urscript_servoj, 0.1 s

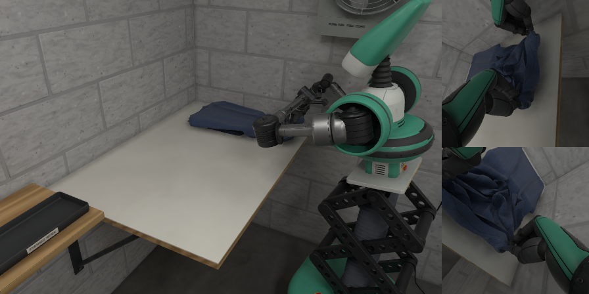R joints 16 31 6 129 29 -97 -4, 465 -302 885, 2 -20 -98, 97 26 -3, 0, tips 14 43 123, 21 53 126, 4 43 124, -13 47 122, -28 49 109. L joints 82 13 -82 108 42 -82 48, 435 -119 882, 8 14 -99, -75 66 3, 0, tips 14 -41 124, 21 -49 125, 5 -45 124, -12 -47 122, -28 -48 110. Torso joints 209. Base. Camera -211 1241 1563, 54 -70 -47, -79 -62 1
servoj([0.2793, 0.5352, 0.1094, 2.2599, 0.5148, -1.6939, -0.0766]) # right
rq_move(255) # right
set_thumb([0.014, 0.043, 0.123]) # right
set_index([0.021, 0.053, 0.126]) # right
set_middle([0.004, 0.043, 0.124]) # right
set_ring([-0.013, 0.047, 0.122]) # right
set_little([-0.028, 0.049, 0.109]) # right
servoj([1.4290, 0.2326, -1.4364, 1.8923, 0.7321, -1.4362, 0.8415]) # left
rq_move(255) # left
set_thumb([0.014, -0.041, 0.124]) # left
set_index([0.021, -0.049, 0.125]) # left
set_middle([0.005, -0.045, 0.124]) # left
set_ring([-0.012, -0.047, 0.122]) # left
set_little([-0.028, -0.048, 0.110]) # left
set_torso([0.209])
set_base([0.000, 0.000, 0.0000])

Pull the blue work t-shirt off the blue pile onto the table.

servoj([0.1903, 0.5142, 0.1470, 2.2897, 0.5006, -1.6600, -0.0904]) # right
rq_move(254) # right
set_thumb([0.021, 0.079, 0.101]) # right
set_index([0.019, 0.028, 0.114]) # right
set_middle([0.005, 0.035, 0.118]) # right
set_ring([-0.013, 0.048, 0.122]) # right
servoj([1.3960, 0.2239, -1.4631, 1.9044, 0.7019, -1.4368, 0.8784]) # left
set_thumb([0.021, -0.080, 0.100]) # left
set_index([0.018, -0.025, 0.112]) # left
set_middle([0.005, -0.036, 0.118]) # left
set_base([0.000, 0.000, 0.0001])
